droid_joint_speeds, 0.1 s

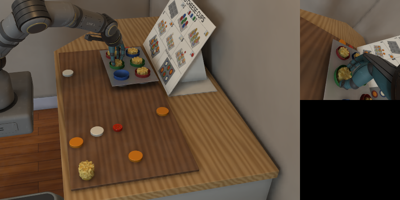R joints 40 45 65 106 -30 26 -25, 501 170 62, 0 0 -100, 57 83 0, 40, tips 12 12 105, 18 64 105, 3 65 106. Torso joints 532. Base. Camera 286 -1123 788, 22 79 -57, 97 -25 3

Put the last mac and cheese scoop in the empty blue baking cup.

[0.00, 0.00, 0.00, 0.00, 0.00, 0.00, 0.00, 0.41, 0.000, 0.000, 0.000, 0.000, 0.000, 0.000, 0.000, 0.000, 0.000, 0.000, 0.000, 0.000, 0.00]
